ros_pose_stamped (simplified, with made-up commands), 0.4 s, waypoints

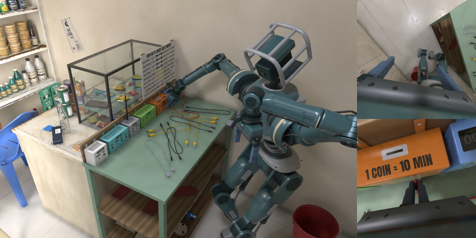R 340 -703 825, 33 -34 -88, -72 -69 0, 10. L 306 282 1174, 0 0 -100, 0 -100 0, 110. Base. Camera 770 980 1800, -25 -81 -53, -96 28 2
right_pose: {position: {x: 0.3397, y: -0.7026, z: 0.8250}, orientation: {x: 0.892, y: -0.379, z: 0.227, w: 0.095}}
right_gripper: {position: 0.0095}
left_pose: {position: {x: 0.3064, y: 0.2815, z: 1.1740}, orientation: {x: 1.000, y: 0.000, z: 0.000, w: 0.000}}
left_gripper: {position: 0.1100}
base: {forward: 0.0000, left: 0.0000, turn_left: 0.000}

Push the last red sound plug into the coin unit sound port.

right_pose: {position: {x: 0.3503, y: -0.7120, z: 0.8285}, orientation: {x: 0.889, y: -0.374, z: 0.242, w: 0.100}}
right_gripper: {position: 0.0000}
left_pose: {position: {x: 0.3073, y: 0.2807, z: 1.1741}, orientation: {x: 1.000, y: 0.000, z: 0.000, w: 0.000}}
